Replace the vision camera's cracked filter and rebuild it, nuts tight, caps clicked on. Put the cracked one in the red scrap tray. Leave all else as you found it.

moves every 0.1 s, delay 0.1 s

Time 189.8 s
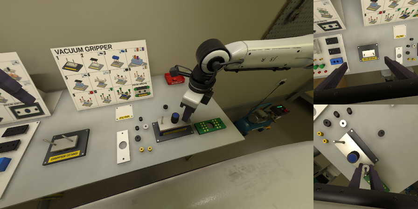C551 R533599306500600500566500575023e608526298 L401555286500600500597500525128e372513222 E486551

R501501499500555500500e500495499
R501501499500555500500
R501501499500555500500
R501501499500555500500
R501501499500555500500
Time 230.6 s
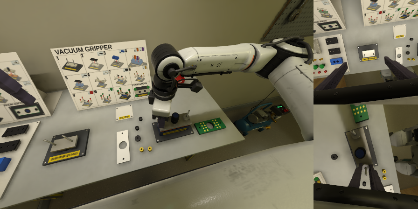C551 R507599299500600500482500402023e581536312 L401555286500600500597500525128e372513222 E486551

R500500500501544500500
R500500500501553500500
R500500500500555500500
R500500501500555500500e500497500
R500500501500555500500
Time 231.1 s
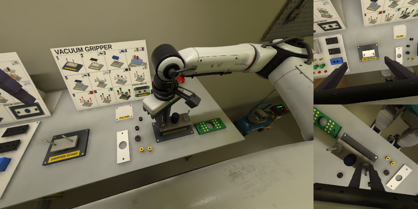C551 R507599299500600500418500442023e581536312 L401555286500600500597500525128e372513222 E486551

R500500501500555500500
R500500501500555500500
R501500501500555500500
R501500501500555500500e500496500 Le500501500
R501500501500556499500
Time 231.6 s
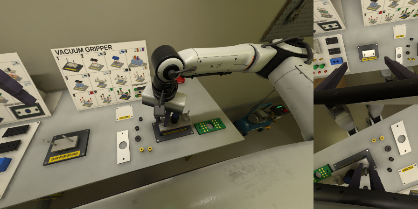C551 R507600299500600500409500542023e581536312 L401555286500600500597500525128e372513222 E486551

R501500500500556500500
R501500500500555500500
R501500500500555500500
R501500500500555500500e501497500
R501500500500555499500
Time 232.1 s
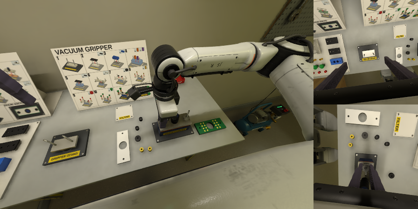C551 R507599299500600500493500600023e581535312 L401555286500600500597500525128e372513222 E486551

R501500500500555499500
R501500500500555500500
R501500500500555500500e500496499
R501500500500555500500
R501500500500555500500
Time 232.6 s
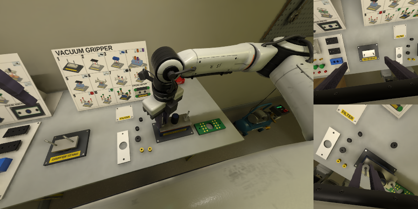C551 R507599299500600500583500555023e581534312 L401555286500600500597500525128e372513222 E486551

R501500500500555500500
R501500500500555500500
R500500500500555500500
R500500500500555500500
R500500500500551500514
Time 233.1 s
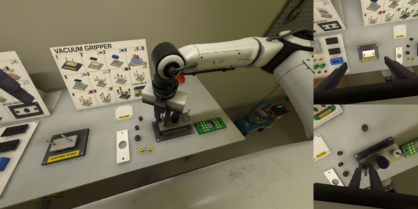C551 R507598299500600500593500464023e581532312 L401554286500600500597500525128e372513222 E486551

R500500500500532500512e500495500
hold
hold
hold
hold
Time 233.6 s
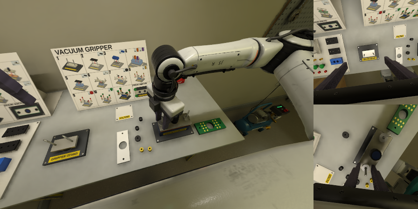C551 R507599299500600500557500418037e581532312 L401555286500600500597500525128e372513222 E486551

hold
hold
R500500500500477500500
R500500500500453500500
R501500500500445500500
R500500500500444500500
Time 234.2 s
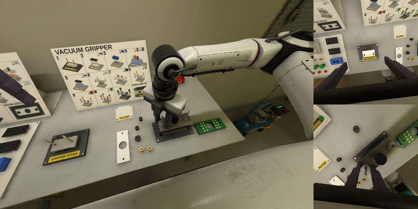C551 R507599299500600500588500452035e581533312 L401555286500600500597500525128e372513222 E486551

R500500500500444500500
R500500500500444500500
R500500500500444500500
R500500500500445500500e499499500
R500500500500445500500
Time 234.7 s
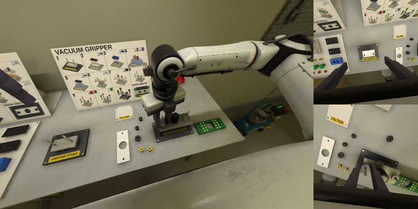C551 R507599299500600500584500554035e581534312 L401555286500600500597500525128e372513222 E486551

R500500500500444500500
R500500500499444500500
R500500500499444500500
R500500500500444500500e499498500
R500500500500445500500
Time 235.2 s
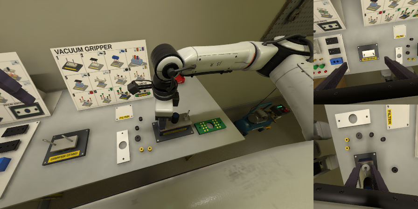C551 R507599299501600500504500600035e580535312 L401555286500600500597500525128e372513222 E486551

R499500500500445500500
R500500500500444500500
R500500500499444500500
R500500500499444500500
R500500500500444500500
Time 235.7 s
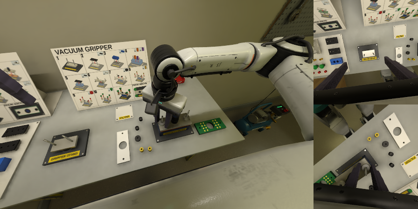C551 R507599300501600500409500542035e580535312 L401555286500600500597500525128e372513222 E486551

R500500500500445500500e501500500
R500500500500445500500
R500500500500448500465
R500501500500468500500
R500500501500489500500
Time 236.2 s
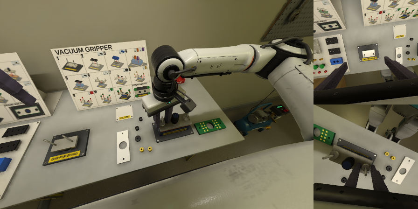C551 R507600299500600500416500446035e581537312 L401555286500600500597500525128e372513222 E486551

hold
R500500500500504500500
R500500500500525500500
R500500500500546500500e499496501
R501500500500554500500
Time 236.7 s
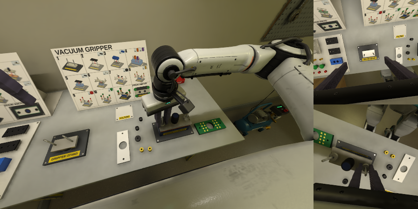C551 R507600299500600500406500466023e581537312 L401555286500600500597500525128e372513222 E486551

R501500500500556500500
R501500500500556500500
R501500500500556499500
R501500500500556499500e500496500
R501500500500556500500
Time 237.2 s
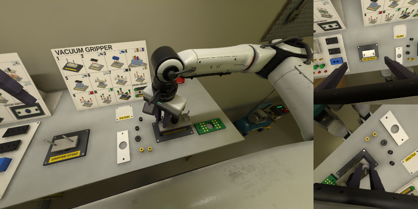C551 R507600299500600500425500566023e581536312 L401556286500600500597500525128e371513222 E486551

R501500500500556500500
R501500500500556500500
R501500500500556499500
R501500500500556499500e499495500
R501500500500556500500
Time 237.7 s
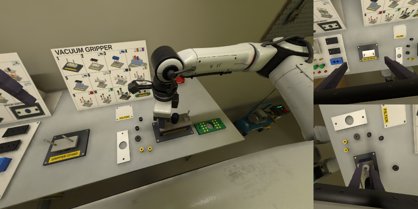C551 R507600299500600500512500599023e581535312 L401555286500600500597500525128e372513222 E486551

R501500500500556500500
R501500500500556500500
R501500500500556499500
R501500500500556499500
R501500500500553499500
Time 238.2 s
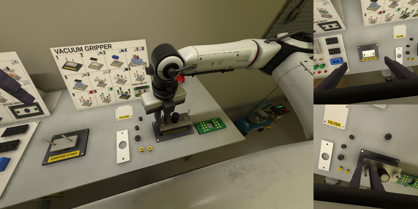C551 R507599299500600500596500527023e581533312 L401554286500600500597500525128e372513222 E486551

R501500500500533499500
R501500500500512500500
R500500500500504500500
hold
hold
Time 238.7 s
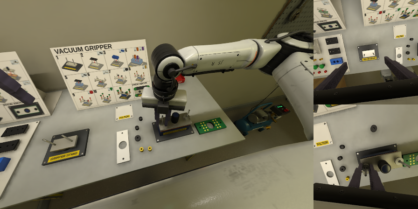C551 R507599299500600499599500489023e581533312 L401554286500600500597500525128e372513222 E486551

R501500501500502500515
hold
hold
hold
R499499500
R499495499500497500500
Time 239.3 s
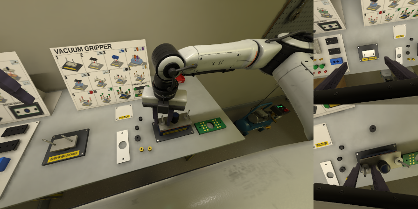C551 R507599300500600499599500487038e581533312 L401554286500600500597500525128e372513222 E486551

R500489499500492500500
R500481500500481500500
R500473501500469500500
R500469500500461500500
R499468499500458500496e496483499
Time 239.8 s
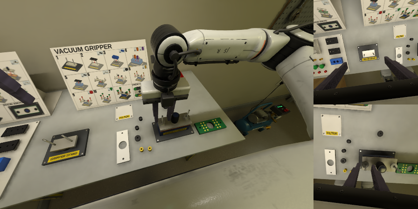C551 R507589300500600500597500524038e581530311 L401554286500600500597500525128e372513222 E486551

R496472494500456500500e492485500
R492479488500455500500e486492502
R487491478500453500500
R483501470500452500500
R481512467500452500500
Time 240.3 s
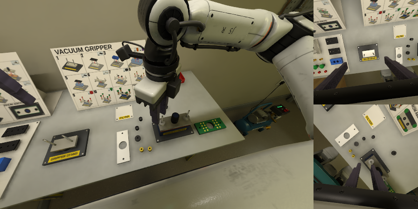C551 R502579292500600500544500590034e575525312 L401555286500600500597500525128e372513222 E486551

R481522469499454500500
R485534475499463500500
R490543483500475500500
R495547491500487501500
R498546497
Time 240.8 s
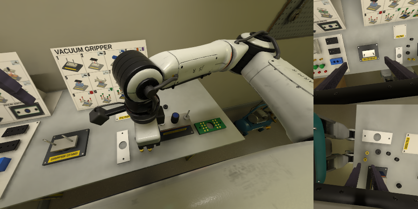C551 R494596279501600500477500597034e560534314 L401555286500600500597500525128e372513222 E486551

R500535500500499500500
R500522500500500500500
R500510500
hold
hold
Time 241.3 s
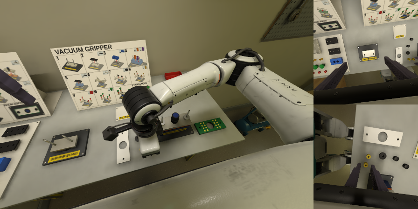C551 R494610278501600500476500597034e560544314 L401555286500600500597500525128e372513222 E486551

R500500500
R500501500
R500507500
R500514500
R500517500
R500515500
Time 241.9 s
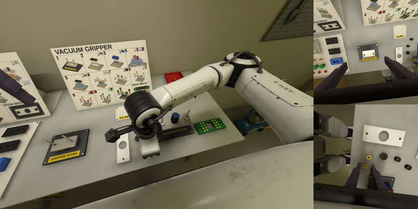C551 R494614278501600500476500597034e560545314 L401555286500600500597500525128e372513222 E486551

R500509500
hold
hold
R500500500500500500466
hold
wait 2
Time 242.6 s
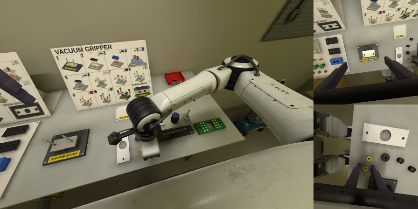C551 R494617278500600500476500597034e560548313 L401555286500600500597500525128e372513222 E486551

hold
hold
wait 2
R500490500
R500478500
R500463500
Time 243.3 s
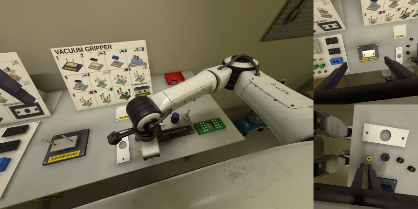C551 R494615278500600500476500597015e560547314 L401555286500600500597500525128e372513222 E486551

R500450501
R503444503
R509445506
R520453514e525471498
R531464522e542470494
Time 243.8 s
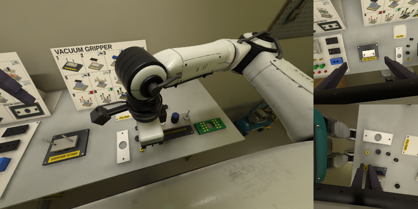C551 R496589280500600500476500597015e562532314 L401555286500600500597500525128e372513222 E486551

R541478528e554482490
R546490532e558500487
R547497534e557507483
R546500533
R542503529500500499500
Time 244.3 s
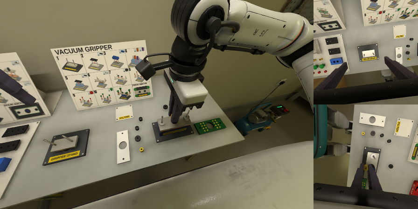C551 R518578295499600500476500597015e591527308 L401555286500600500597500525128e371513222 E486551

R535505524
R521511515
R509515507
R502510503
hold
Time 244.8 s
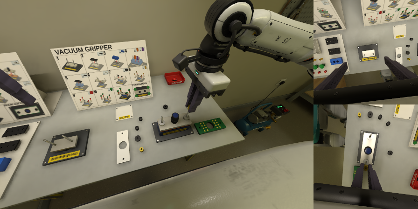C551 R533582306500600500476500597015e606532300 L401555286500600500597500525128e372513222 E486551

hold
R500504499
R500510499
R500519500
R500527500
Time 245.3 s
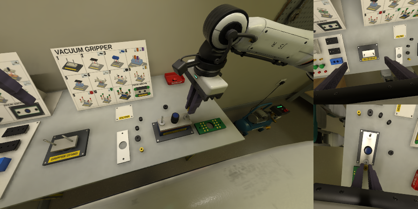C551 R533585306500600500476500597015e606533300 L401555286500600500597500525128e372513222 E486551

R500526500
R500519500
R500510499
hold
hold
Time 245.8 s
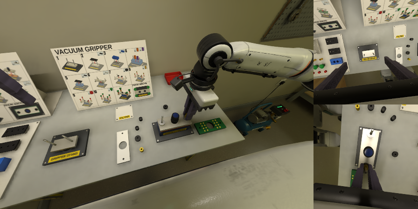C551 R533596306500600500476500597015e607538299 L401555286500600500597500525128e372513222 E486551

R500500500500500500519
hold
hold
hold
hold
hold
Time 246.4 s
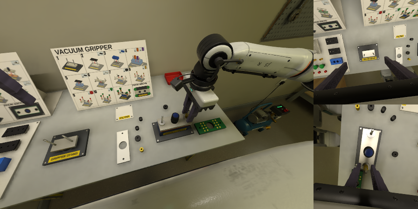C551 R533596306500600500476500597034e607538299 L401555286500600500597500525128e372513222 E486551

R500496500
R500488500
R500476500
R500466500
R496465498e494481504
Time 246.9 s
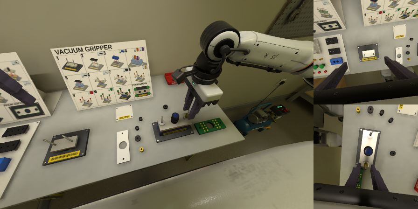C551 R533589306500600500476500597034e607536299 L401555286500600500597500525128e372513222 E486551

R490472494
R480483488
R467494481
R458499475
R454500473
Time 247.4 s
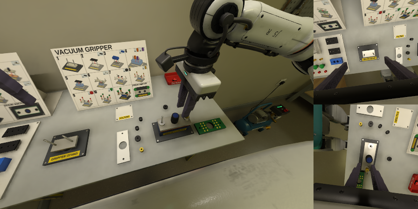C551 R522578299500600500476500597034e597529305 L401555286500600500597500525128e371513222 E486551

R453500472
R453501472e446488511
R454506473
R456513474
R462525478
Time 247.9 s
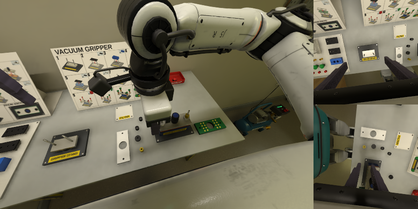C551 R499579285501600500476500597034e567523313 L401555286500600500597500525128e372513222 E486551

R472539484
R484548491
R493551496
R498545499
R500531500
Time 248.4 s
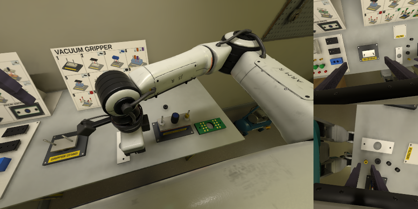C551 R486603277501600500476500597034e551533314 L401555286500600500597500525128e372513222 E486551

R501517501
R501507501
hold
hold
R500507500
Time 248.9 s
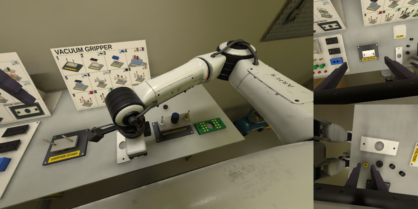C551 R486610278500600500476500597034e551538314 L401555286500600500597500525128e372513222 E486551

R500515500
R500517499
R499515500
R500509500
hold
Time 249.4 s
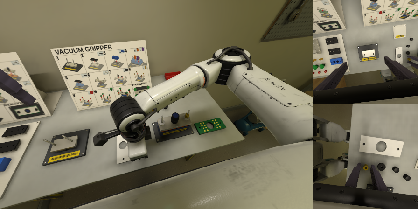C551 R486616277500600500476500597034e551542313 L401555286500600500597500525128e372513222 E486551

R500500500
R500500500500500500466
hold
hold
hold
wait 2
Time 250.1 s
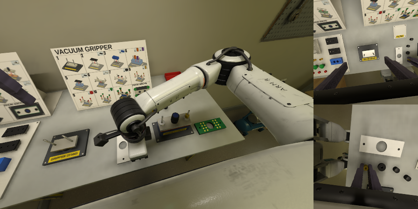C551 R486617277500600500476500597015e551542313 L401555286500600500597500525128e372513222 E486551

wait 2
R500491500
R500480500
R500466500
R500454500
R502448502
